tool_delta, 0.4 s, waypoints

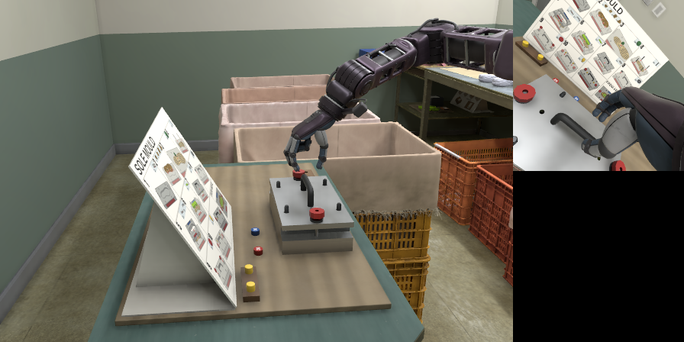R 103 333 964, 0 100 0, -100 0 -9, 36, tips 13 15 104, 20 64 105, 5 64 105, -8 34 55, -18 33 50. Base. Camera 483, -1 34 94, 100 2 0

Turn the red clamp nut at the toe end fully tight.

R405500519499500471501t500500500i500500500m500500500r500500499l500500499 B500500500
